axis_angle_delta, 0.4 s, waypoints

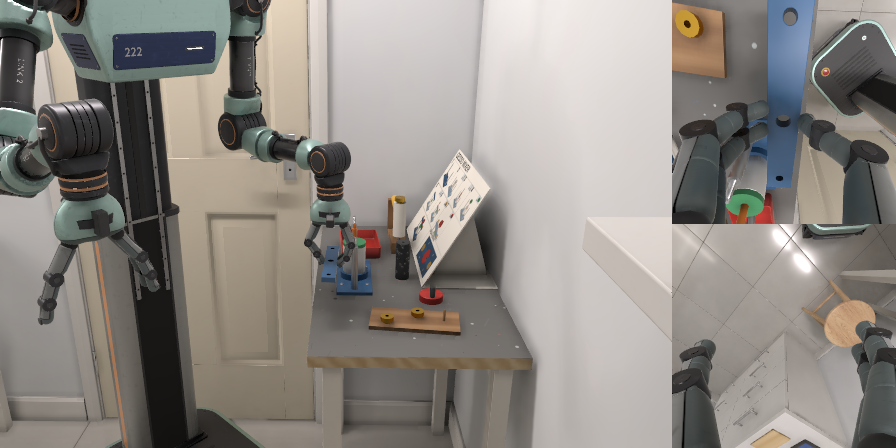R 492 -347 293, 0 0 -100, 0 100 0, 126, tips 0 -75 146, 12 74 147, -12 74 147. L 344 243 126, 0 0 -100, -73 -68 0, 25, tips 0 21 144, 12 -21 146, -12 -22 146. Base. Camera 1264 -646 672, -67 66 -34, 70 71 0

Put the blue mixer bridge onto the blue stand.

right position: 0.0 0.1 0.0
left position: -8.2 10.8 6.0; rotation: 0.09 -0.10 0.99 1.5; gripper: 1.1; thumb: 0.0 -1.0 -0.3; index: 0.0 0.9 -0.2; middle: 0.0 0.8 -0.2
base: 0.0 0.0 0.0
